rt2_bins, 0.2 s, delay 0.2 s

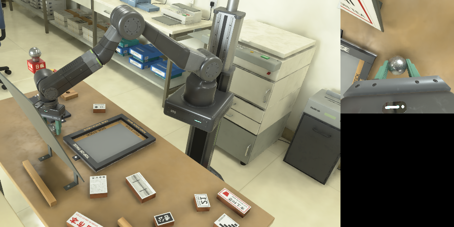R 586 -413 830, 0 0 -100, 30 -95 -1, 48. Base. Camera 1271 410 1609, -77 -35 -54, -48 87 12

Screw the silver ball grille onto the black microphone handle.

0 128 128 161 128 128 128 166 128 128 128
